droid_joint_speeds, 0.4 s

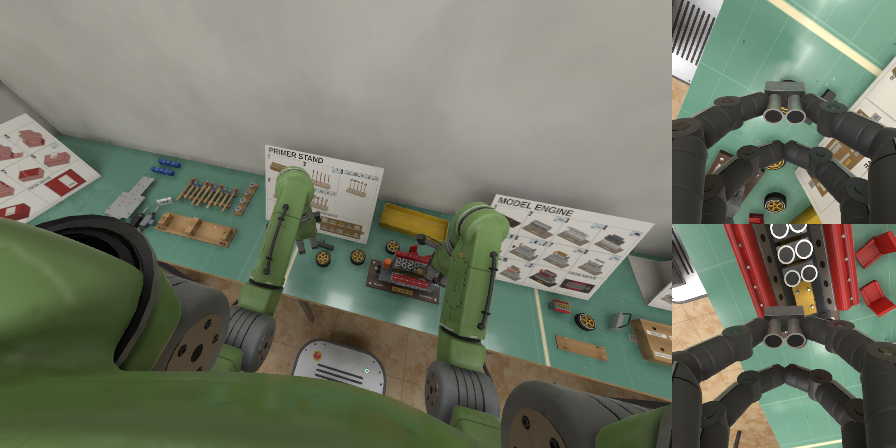R joints -2 -30 62 86 105 165 121, 402 -192 191, -1 0 -100, 97 -26 -1, 18, tips 18 -16 147, 18 18 147, -18 6 142, -18 -6 142. L joints -1 -38 75 76 61 -149 -88, 401 188 192, 0 0 -100, 87 50 0, 19, tips 18 17 146, 18 -17 146, -18 -5 142, -18 6 142. Torso joints 816. Base. Camera 98 14 848, 50 14 -85, 26 -97 0

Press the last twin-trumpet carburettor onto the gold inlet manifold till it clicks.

[0.00, 0.00, 0.00, 0.00, 0.00, 0.00, 0.00, 0.97, 0.000, 0.000, 0.000, 0.000, 0.000, 0.000, 0.000, 0.000, 0.000, 0.000, 0.000, 0.000, 0.00, 0.00, 0.00, 0.00, 0.00, 0.00, 0.00, 0.97, 0.000, 0.000, 0.000, 0.000, 0.000, 0.000, 0.000, 0.000, 0.000, 0.000, 0.000, 0.000, 0.000, 0.000, -0.166, 0.001]
